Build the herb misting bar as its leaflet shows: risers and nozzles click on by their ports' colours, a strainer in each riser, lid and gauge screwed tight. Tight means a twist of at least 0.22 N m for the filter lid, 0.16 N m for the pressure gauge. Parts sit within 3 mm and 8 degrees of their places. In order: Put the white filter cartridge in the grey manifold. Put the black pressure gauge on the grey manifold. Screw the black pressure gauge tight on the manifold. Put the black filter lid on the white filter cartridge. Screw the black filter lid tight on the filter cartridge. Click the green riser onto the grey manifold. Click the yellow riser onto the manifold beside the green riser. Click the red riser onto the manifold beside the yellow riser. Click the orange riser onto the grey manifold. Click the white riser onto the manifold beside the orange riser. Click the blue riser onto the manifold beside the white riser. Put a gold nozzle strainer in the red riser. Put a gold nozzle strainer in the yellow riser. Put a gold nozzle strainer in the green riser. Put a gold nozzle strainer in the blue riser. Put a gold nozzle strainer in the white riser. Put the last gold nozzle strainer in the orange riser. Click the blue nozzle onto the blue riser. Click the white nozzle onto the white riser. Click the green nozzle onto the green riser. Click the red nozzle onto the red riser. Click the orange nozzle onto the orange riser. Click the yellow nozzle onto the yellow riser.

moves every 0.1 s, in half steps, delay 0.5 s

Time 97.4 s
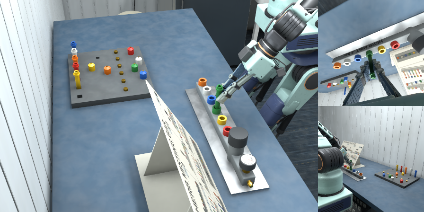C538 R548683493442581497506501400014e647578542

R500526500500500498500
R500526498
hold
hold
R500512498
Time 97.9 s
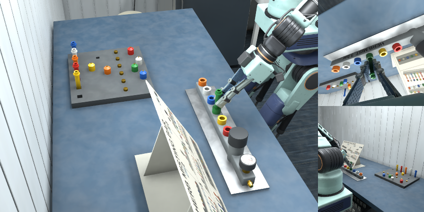C538 R548685493440580497506500400014e648581540

R500500498
R500498498
R500498498500500498512
hold
hold
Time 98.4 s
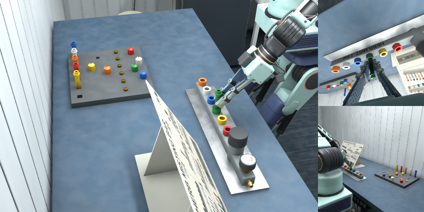C538 R548685493441580497506500400014e648581540

hold
hold
hold
R500480502
R500454502
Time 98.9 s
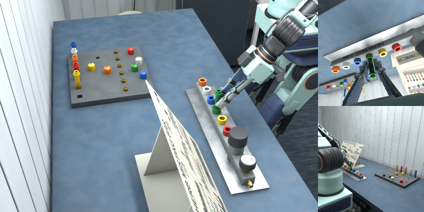C538 R548685493441581497506500400027e648580541

R495428503
R482416509
R447434522500498500500
R413462536500498500503
R391490544500498500500
R387508545500496500500
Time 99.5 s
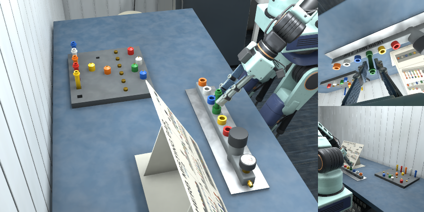C538 R548676493441581497506500400027e648575545

R385516547500494500500
R385514547500494502500
R387514547500496502500
R387514547498496500500
R387516547498494500500
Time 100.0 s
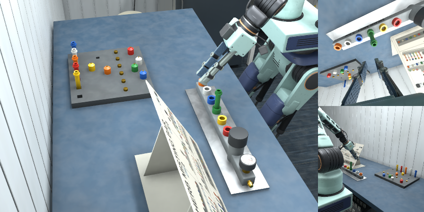C538 R525667502442581495509501400030e630567548

R384514549500494502500
R387516547500494502500
R387516545500494500500
R385514547
R385516547498496500500
